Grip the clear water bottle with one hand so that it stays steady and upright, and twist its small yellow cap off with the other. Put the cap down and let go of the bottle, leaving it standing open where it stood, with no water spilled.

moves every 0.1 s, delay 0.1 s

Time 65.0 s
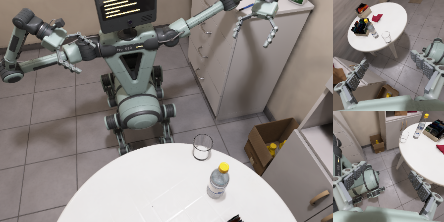C552 R417654439575565489472516405116e321683455 L574647455459566437422509562116e573657556

hold
R504502496499500496500
R511506491497500491500
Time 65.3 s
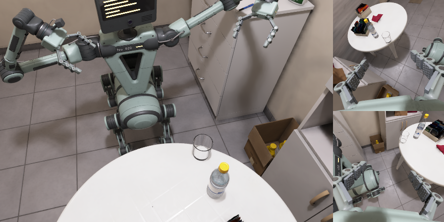C552 R418654438577563489473516405116e321684455 L574647455459566437422509562116e573657556

R517510485495500485500
R523512481494500480500
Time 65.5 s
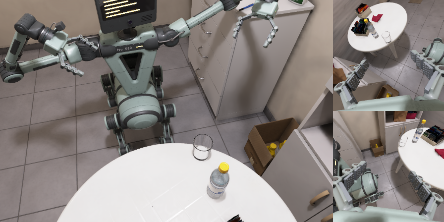C552 R422656435583554486474516405116e317688460 L574647455459566437422509562116e573657556

R524512480494500478500
R522511481494500479500
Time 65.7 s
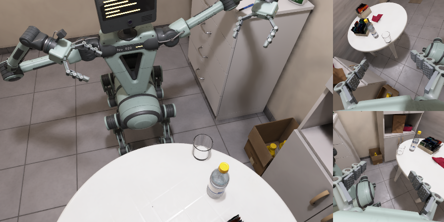C552 R426659432589543485477515404116e315690464 L574647455459566437422509562116e573657556

R518509484495501483500
R515508487496501486500
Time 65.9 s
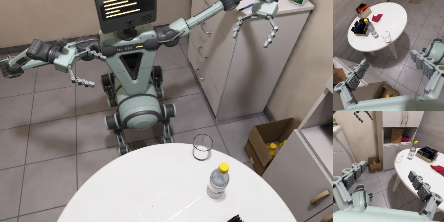C552 R432661427595526483479515403116e311692472 L574647455459566437422509562116e573657556

R509505491497500490500
R503502496
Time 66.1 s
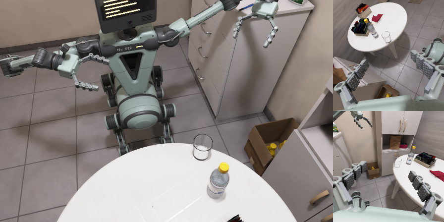C552 R434663425597518483480514403116e310692474 L574647455459566438422509562116e573657556

hold
hold
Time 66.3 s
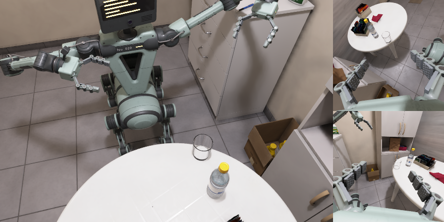C552 R434663425597517483480514403116e310692474 L574647455459566437422509562116e573657556

hold
R500498500 L500498500
R500493500e500492501 L500493500e500493500
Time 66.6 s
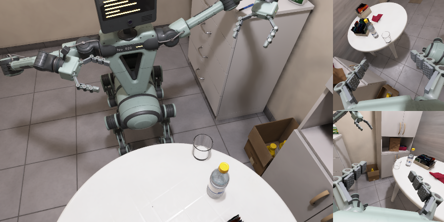C552 R434662425597517483480514403116e310692474 L574646455459566437422509562116e573657556

R500487500e499484502 L500487500e500487500
R500481500e500482499 L500481501e500481500
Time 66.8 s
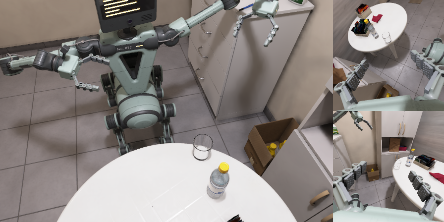C552 R434660425597517483480514403116e310691474 L574644455459566438422509562116e573655556

R500476500e501482496 L500476500e499477499
R500475500e501480497 L500474500e499475499
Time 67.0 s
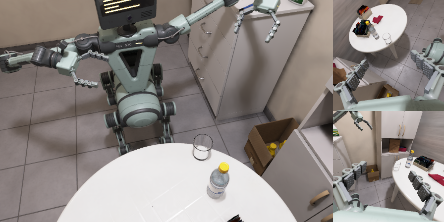C552 R434654425597517483480514403116e311685473 L574638455459566438422509562116e572648556

R500478500e500479500 L500478500e500478500
R500479499e500478501 L500480500e500479500
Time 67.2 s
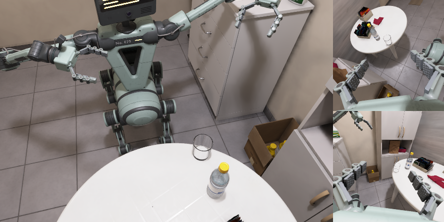C552 R434650425597517483480514403116e311682473 L574634455459566437422509562116e572646556

R500479500e500480500 L500480500e500480500
R500480500e500481500 L500479500e500480500
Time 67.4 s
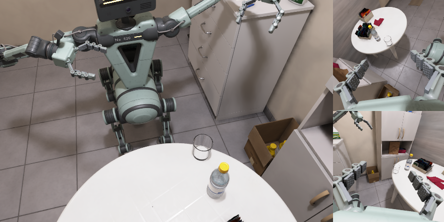C552 R434645425597517483480514403116e311678473 L574629455459566438422509562116e572641556

R500481500e500480501 L500480500e500480500
R500481500e500480501 L500482500e500481500
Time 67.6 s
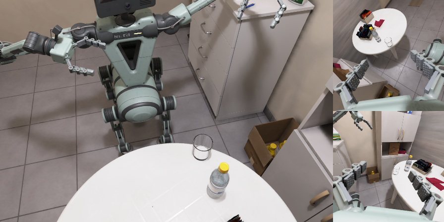C552 R434640425597517483480514403116e311671473 L574623455459566438422509562116e572634556

R500482500e500481501 L500482500e500482500
R500482500e500482500 L500481500e500482500
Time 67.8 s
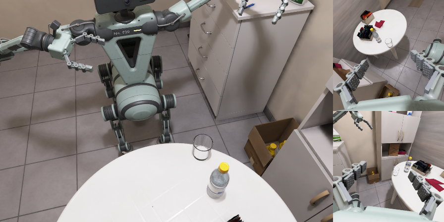C552 R434637425597517483480514403116e311669473 L574620455459566438422509562116e572632556

R500482500e500481501 L500482500e501482500
R500482500e500480501 L500482500e501482500
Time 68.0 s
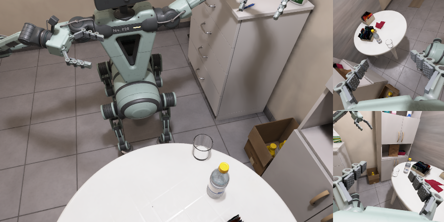C552 R434632425597517483480514403116e311665473 L574616455459566437422509562116e572628556

R500484500e499480503 L500484500e501483501
R500489500e498482504 L500489500e502488501
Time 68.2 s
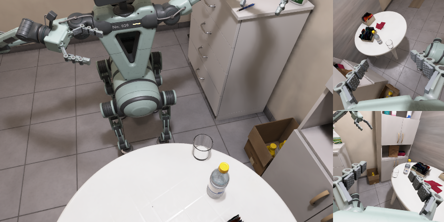C552 R434628425597517483480514403116e310658474 L574611455459566438422509562116e572622556

hold
R500499500
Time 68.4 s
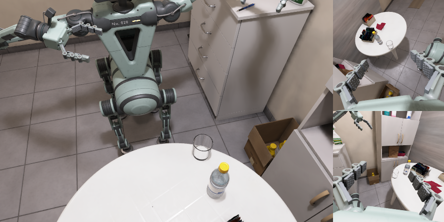C552 R434627425597517483480514403116e310655475 L574610455459566437422509562116e573621556

hold
hold
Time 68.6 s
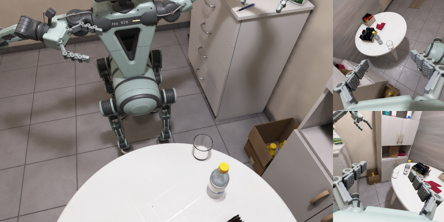C552 R434627425597517483480514403116e310656475 L574611455459566437422509562116e573621556

L500499500
R502500499 L500501500499500500460
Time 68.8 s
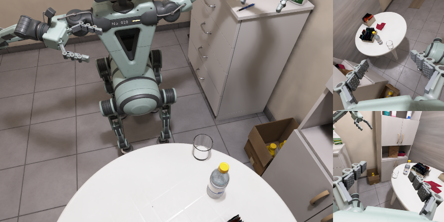C552 R434627425597517483480514403116e310656474 L574610455459566437422509562116e573621556

R509504493500502500500 L500510498496500500460
R516507486499503500500 L500520497493500500460
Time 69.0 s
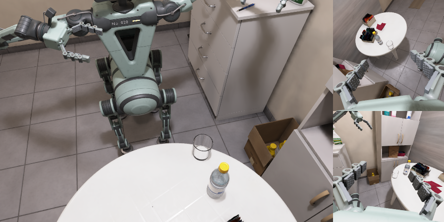C552 R435627423597517481479514403116e311657472 L574612455459564436422511561116e574625557

R518509485 L499520494492500500500
R516509487499502500500 L498516494493500500460
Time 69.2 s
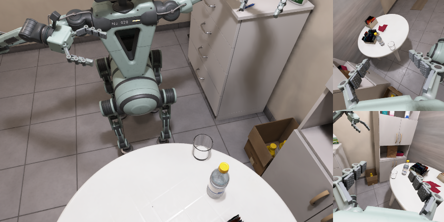C552 R440629420596517480478513403116e314659467 L574617453459560431422515560098e577635557

R514509488499503500500 L496513494494500500460e516552478
R514508489 L493512491494501499472e517564456
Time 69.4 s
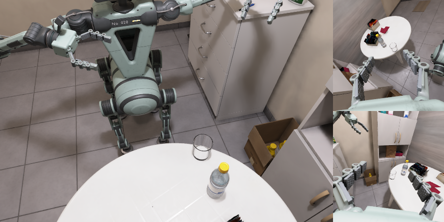C552 R442631418596517478476512404116e315659465 L573619452459557429422518559077e579640556

R516510486500502501500 L494512488493501499500e511566438
R524518478499504501500 L492515474493500501500e502553450
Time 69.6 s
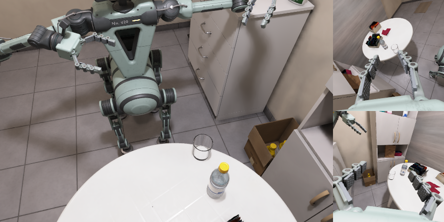C552 R446634414596518477475512404116e318661459 L571622449459553425422523558056e584662539

R534526470498505500500 L486516457493500503500e498530469
R539531466498505500500 L485516448496500503500e498513475
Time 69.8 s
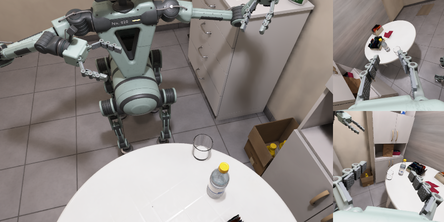C552 R452637410595518474472511405116e320662456 L569625443459549423422524557056e583666534

R539534465499505501500 L485516446499500503500e498506469
R539534467499505501500 L486516446501500503500e496505462
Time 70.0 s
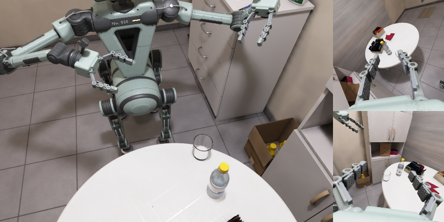C552 R461645402594518471469510405116e327664448 L566628431458546422421524557056e583670529

R538535467498505500500 L488518446503500503500e493507458
R538536466498505500500 L488520447503500503500
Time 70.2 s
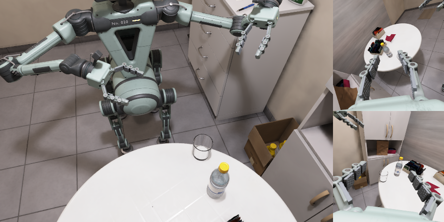C552 R472654393593518467465508407116e338670438 L562633416456547424421520558056e581671515

R538537467499505501500 L488523448503500502500
R538536467499505501500 L490524448504499502500
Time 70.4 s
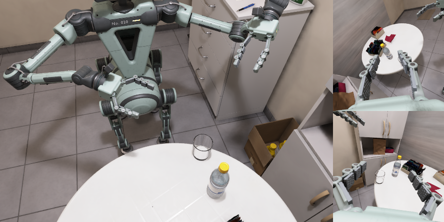C552 R481662386591518463462507408116e347675433 L559638404455548425421517559056e579672506

R537537467499506500500 L490525449505499503500
R537537467499506500500 L490527449505499503500
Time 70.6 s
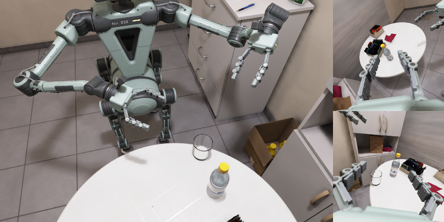C552 R487668380590518461459506409116e352678431 L557642396454550426421514559056e577673501

R538537467498506501500 L490528449504499502500
R538537466498506501500 L490529450504499502500
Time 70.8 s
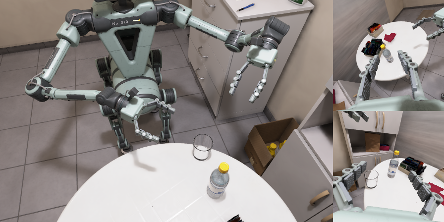C552 R498678371588518456455504411116e367687428 L554649381453552429420510560056e571673489

R538536467499506501500 L491530451505499502500
R536533470499506501500 L492529455504499502500
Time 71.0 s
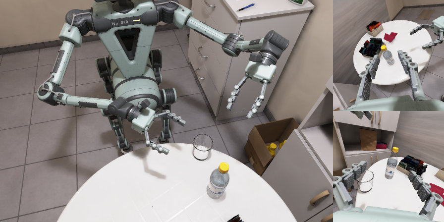C552 R507686364586518453451503413116e377691427 L551655370452554431420506560056e566672480

R533529473498506501500 L493527460504499502500
R528523477498505501500 L495522467503499501500
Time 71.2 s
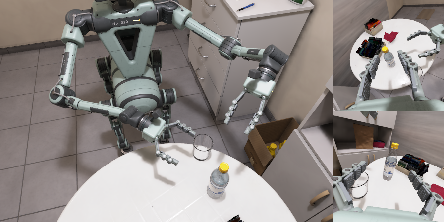C552 R514692358584518449448501415116e388695427 L549661361451556433420503560056e561670474

R522517481499504500500e532504502 L497518474503499501500
R516511485500504500500e525502502 L499514481
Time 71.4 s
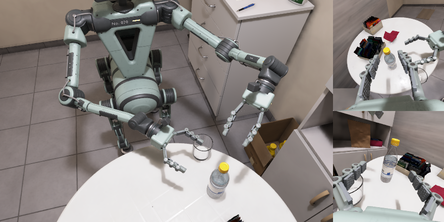C552 R520696354583517447446501416116e395695428 L548665355451557434420501560056e557668469

R512508489500503501500 L500510487501499500500
R506505494500502500500 L500507493501499500500
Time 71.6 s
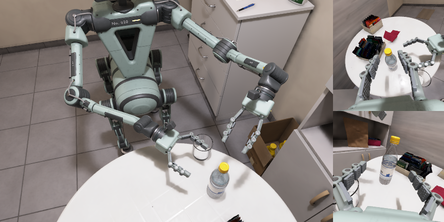C552 R523698352582518445444500417116e399695428 L548667352451557434420500560056e555667467

hold
R499500499500501500500
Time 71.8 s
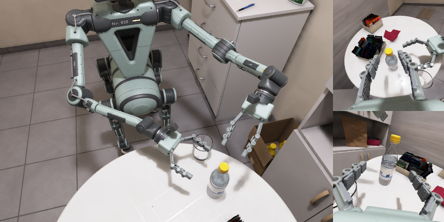C552 R523699351581517445444500417116e400696428 L547668351451558435420500560056e555666466

hold
R500500500
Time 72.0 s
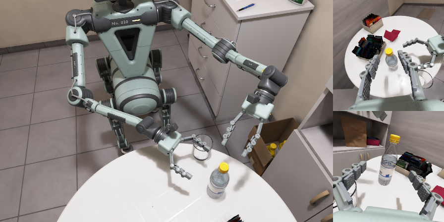C552 R523698351581517444443500418116e401696428 L548668351451558434420500560056e555667466

hold
R504502496 L499501498
R509505492500500500490 L498503496500500500496
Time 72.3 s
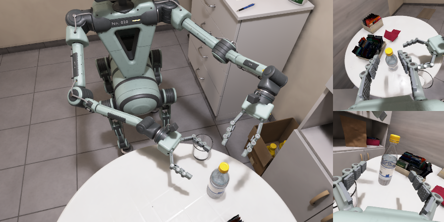C552 R523698351581517444443500418116e401696428 L548668351451558434420500560056e555667466

R515507489 L496505494
R518509487500500500477 L495506494500500500494
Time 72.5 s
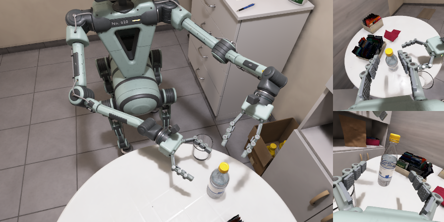C552 R526700349581517444443500418116e405694428 L547669350451558434420500559056e554666465

R520509486 L494506493
R520510486500500501469 L494507493
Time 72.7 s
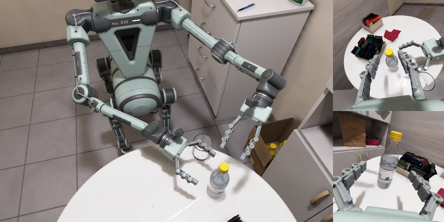C552 R530702346581517444443500418114e411689427 L546670349451558434420500560055e553667464

R518508488 L495506494
R514506490500500500484 L497505495
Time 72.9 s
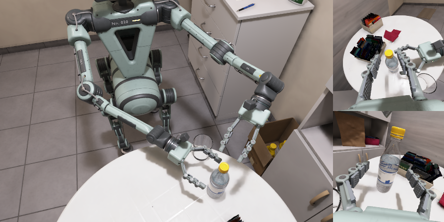C552 R535704343581518444444500417091e418683426 L545672347451558434420500560050e552667464

R510505492 L497503496
R506501493 L497502497
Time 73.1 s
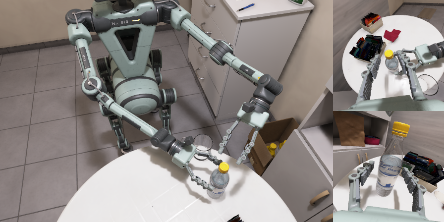C552 R538706341581517445444500417082e423676426 L544673346451558434420500560050e551666463

R503500496 L499501499500500500497
R501500498
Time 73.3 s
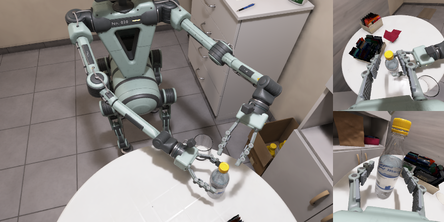C552 R539706340581517445444500417082e425674427 L543673346451558434420500560050e551667463

hold
R500500500500501500471
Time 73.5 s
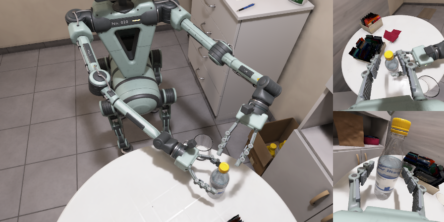C552 R539706339581517445444500417082e427673427 L543673346451558434420500560050e550666463

hold
hold
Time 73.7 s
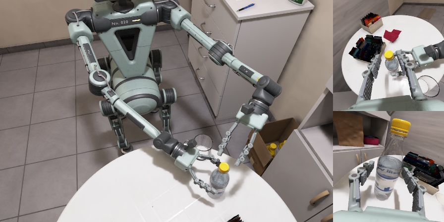C552 R539706339581517444443500418082e426674427 L543673346451558434420500560047e551666463

hold
hold
